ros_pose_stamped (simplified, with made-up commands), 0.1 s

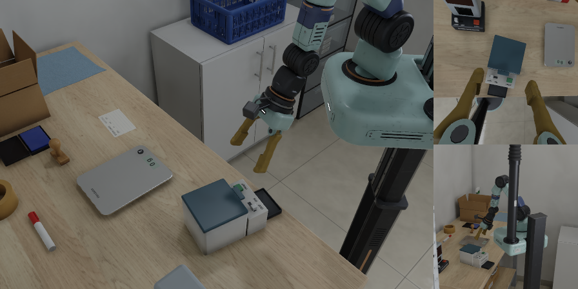R 315 158 226, 37 24 -90, 54 -84 0, 80. Camera 344 747 796, 5 -73 -68, -100 -7 1
pose: {position: {x: 0.3145, y: 0.1576, z: 0.2258}, orientation: {x: -0.934, y: -0.275, z: -0.219, w: 0.064}}
gripper: {position: 0.0802}

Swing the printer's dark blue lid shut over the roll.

finished: true
